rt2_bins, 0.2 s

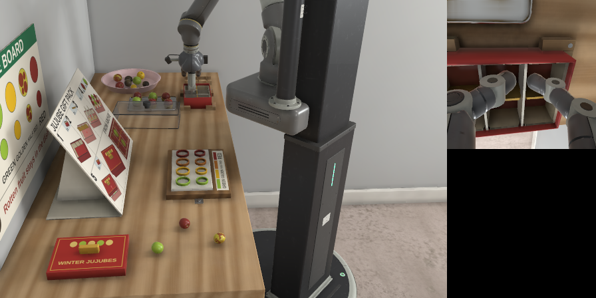R 555 -99 42, 11 -12 -99, 70 -69 16, 13, tips 0 -19 176, 30 119 162, 0 17 178, -30 118 162. Base. Camera -710 1179 738, 57 -67 -47, -75 -66 2

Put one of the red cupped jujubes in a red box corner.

0 128 128 136 128 128 128 232 128 128 128 128 129 127 128 128 128 128 129 127 128 128 128
